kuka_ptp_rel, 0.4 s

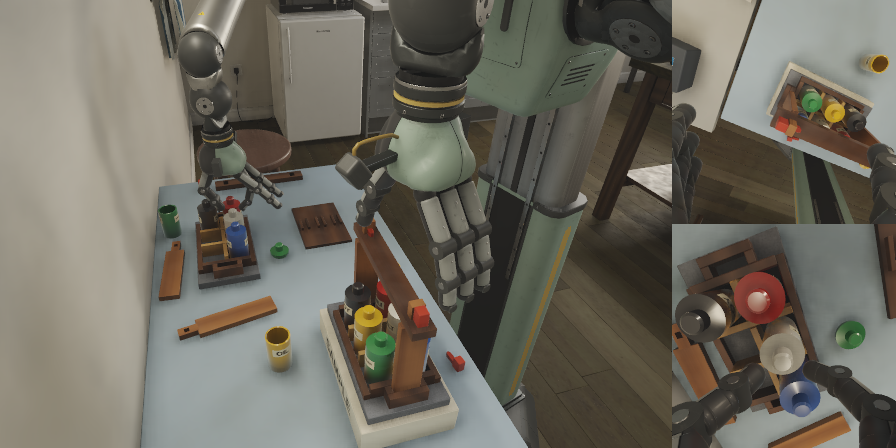R joints 93 48 -117 104 -68 -3 -5, 479 -282 127, -4 -2 -100, -87 50 3, 29, tips 0 -24 145, 23 101 131, 0 22 146, -23 102 129. L joints 138 47 -131 122 -71 25 -107, 455 264 364, 0 0 -100, 9 -100 0, 126, tips 0 76 145, 23 -74 147, 0 -74 147, -23 -74 147. Torso joints 835. Base. Camera 717 552 657, -42 -71 -57, -86 51 0

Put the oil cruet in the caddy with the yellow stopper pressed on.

R: PTP_REL {A1 3.63, A2 -1.40, A3 2.11, A4 15.64, A5 -4.48, A6 -1.21, A7 2.53}
R: GRIP(29.8)
L: PTP_REL {A1 -0.03, A2 -0.05, A3 -0.01, A4 -0.12, A5 0.00, A6 0.05, A7 -0.08}
